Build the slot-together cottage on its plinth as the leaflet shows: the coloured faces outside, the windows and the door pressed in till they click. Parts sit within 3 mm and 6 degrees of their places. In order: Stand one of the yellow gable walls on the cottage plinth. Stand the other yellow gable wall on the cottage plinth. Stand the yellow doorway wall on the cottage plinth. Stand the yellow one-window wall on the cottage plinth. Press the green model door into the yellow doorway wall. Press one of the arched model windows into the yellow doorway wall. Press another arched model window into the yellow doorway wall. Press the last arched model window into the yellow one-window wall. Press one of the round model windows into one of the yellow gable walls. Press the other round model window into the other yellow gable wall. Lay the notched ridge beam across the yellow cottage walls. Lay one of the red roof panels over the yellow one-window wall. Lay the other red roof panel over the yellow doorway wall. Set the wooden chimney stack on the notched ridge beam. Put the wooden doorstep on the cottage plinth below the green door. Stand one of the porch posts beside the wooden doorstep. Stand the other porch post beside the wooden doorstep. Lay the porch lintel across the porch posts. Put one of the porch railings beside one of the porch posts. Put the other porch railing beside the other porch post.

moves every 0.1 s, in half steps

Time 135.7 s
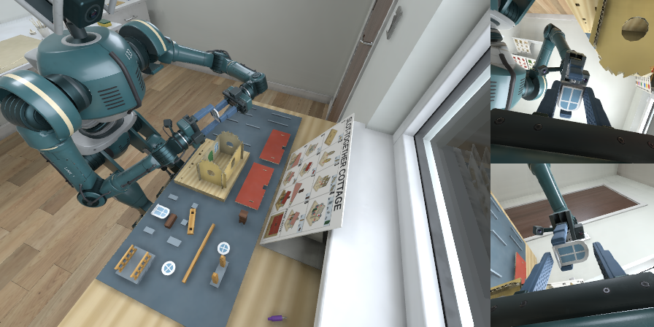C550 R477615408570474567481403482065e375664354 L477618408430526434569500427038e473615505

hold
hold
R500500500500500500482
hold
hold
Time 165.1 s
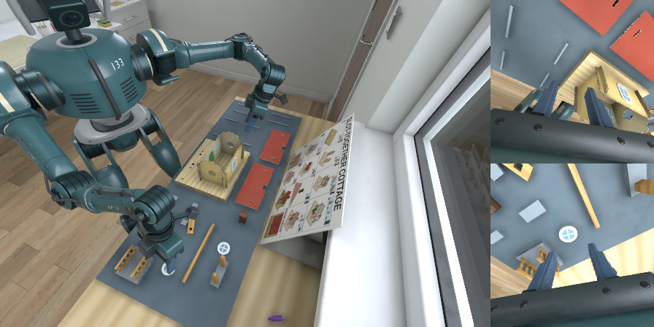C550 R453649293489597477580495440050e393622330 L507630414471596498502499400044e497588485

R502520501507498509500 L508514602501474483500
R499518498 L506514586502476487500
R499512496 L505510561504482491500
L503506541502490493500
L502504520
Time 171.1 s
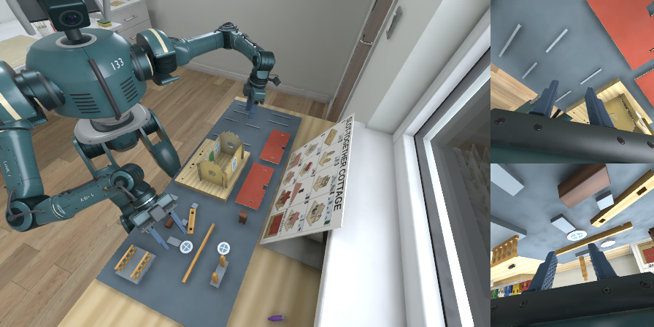C550 R457653310553573456564500577050e359638321 L508634435484599496522499402044e484586504

R504502513494474493500
R507504502497488497500
R509510495
hold
hold
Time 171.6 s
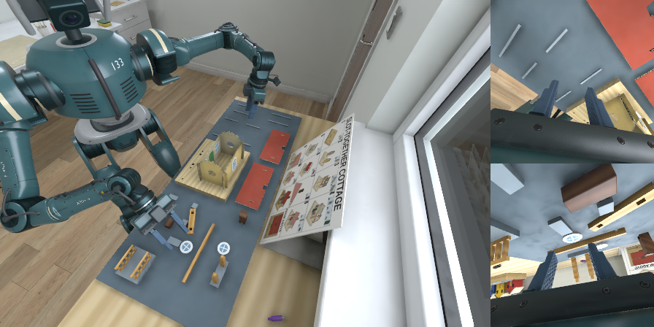C550 R458654310558571460557500582050e356639320 L508634435484599496522499402044e484586504

R500500500
hold
R502502499
R511512495500498500500
R521524492
R524530489501498502500
R523530487
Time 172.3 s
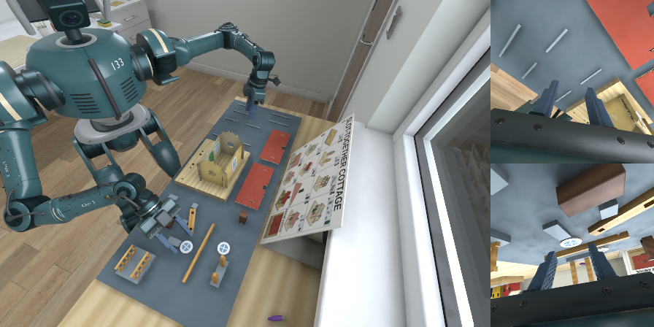C550 R461657309558571460557500582050e358639321 L508634435484599496522499402044e484586504

R518522489
R511512495
R503504497
hold
hold
R500500500500500500481
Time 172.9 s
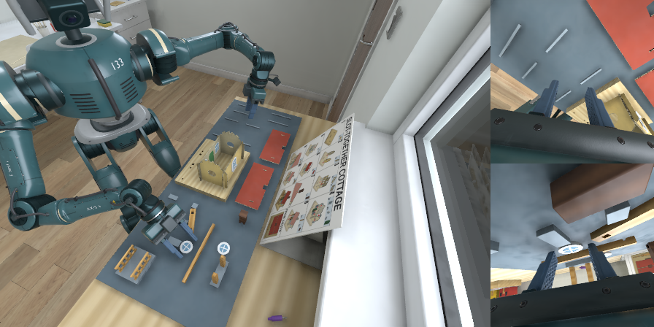C550 R464661307558571461556500583050e360640322 L508634435484599496522499402044e484586504

hold
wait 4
R500500500500500500495
hold
hold
R500494500
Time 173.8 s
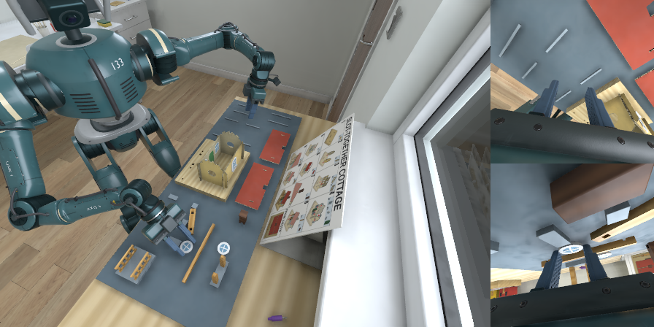C550 R464661307558571461556500583035e360640322 L508634435484599496522499402044e484586504

R500486500
R501476502
R499470504503504503500
R501468512510512512500
R502474522518522518500
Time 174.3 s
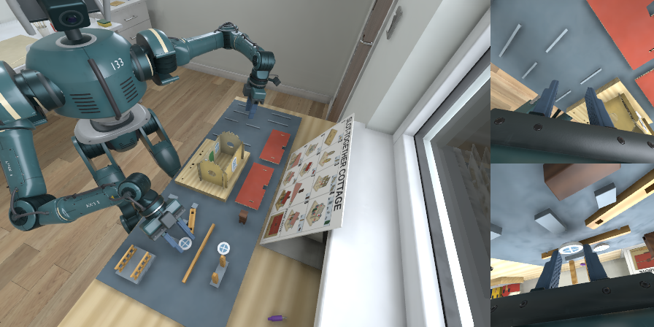C550 R464655308554574461559500581035e363637321 L508634435484599496522499402044e484586504

R502482535527532528500e577472515
R500492544535540534500e591468526
R501494554542544536500e594466537
R501498560547548534500
R503496562553548531500
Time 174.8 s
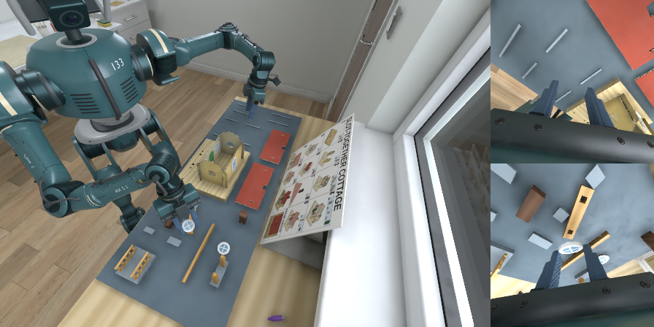C550 R465653320518595476585498553035e386630329 L508634435484599496522499402044e484586504

R506496565554548528500e559458531
R509494566556548521500e541452507
R510490564556548515500e523456491
R512488563559548508500e506470484
R516486564559550504500e493486481
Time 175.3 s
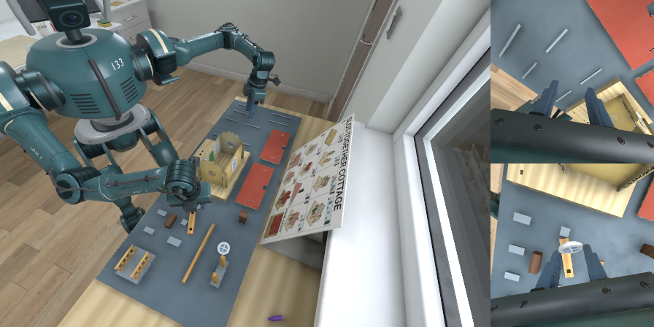C550 R467651337500597523599498510035e396619332 L508634435484599496522499402044e484586504

R520488563560550499500e480508483
R521486558559548495500e474534495
R519486553552542491500e473552508
R517490543541534490500e475552514
R513494530527524494500
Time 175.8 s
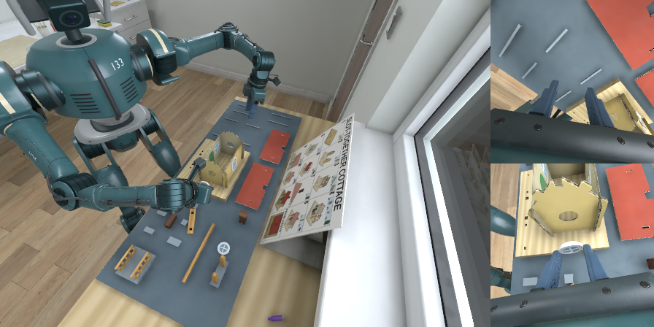C550 R471647351518578560596499473035e390627332 L508634435484599496522499402044e484586504

R510496520517514495500
R509498516508508498500
R507500517
R503500512
hold
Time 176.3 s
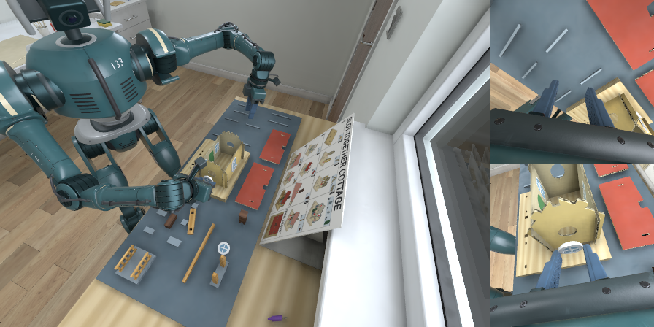C550 R474647356526570566593500463035e389630334 L508634435484599496522499402044e484586504

hold
R504500513
R509500524498500501500
R509500524
R507500517
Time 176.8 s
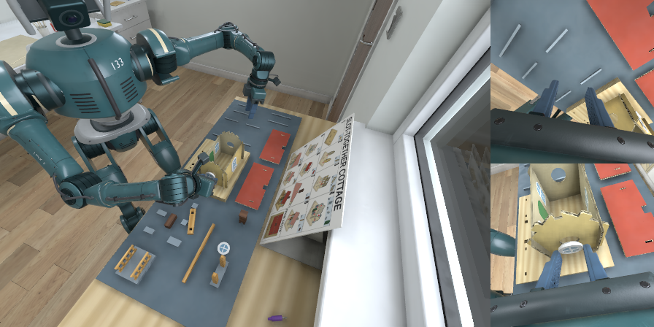C550 R475647360526571565593500463035e390631335 L508634435484599496522499402044e484586504

R503500512
R502500508
R502500506
R502500506
R502502506
